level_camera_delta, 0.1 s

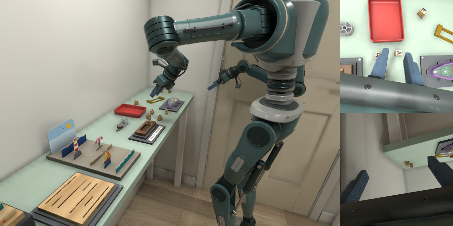R 284 338 1200, -64 67 37, -46 5 -88, 110. L -55 316 922, -50 81 30, 52 0 86, 29. Base. Camera 438, 2 41 91, 100 -5 0

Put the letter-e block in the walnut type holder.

R500500500 L533512522500471499500
